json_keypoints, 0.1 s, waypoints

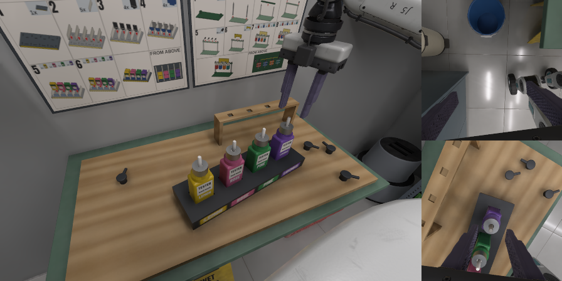R 399 -464 229, 1 0 -100, -99 -17 -1, 52. L 250 360 98, 0 0 -100, 0 -100 0, 128. Base. Head -32 42. Camera 141 -44 507, 63 -40 -67, -53 -85 0
{"right": {"points": [398.4, -464.7, 348.7, 434.5, -458.1, 228.9, 363.6, -470.2, 228.5]}, "left": {"points": [249.7, 359.9, 218.0, 249.7, 285.9, 98.1, 249.7, 433.9, 98.0]}, "base": [0.0, 0.0, 0.000], "head": [-0.559, 0.729]}

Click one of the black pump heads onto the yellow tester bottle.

{"right": {"points": [397.7, -476.1, 359.2, 431.3, -464.7, 239.3, 364.5, -487.1, 239.1]}, "left": {"points": [249.9, 359.5, 217.7, 249.9, 285.4, 97.7, 249.9, 433.4, 97.7]}, "base": [-0.2, 0.0, 0.000], "head": [-0.555, 0.726]}
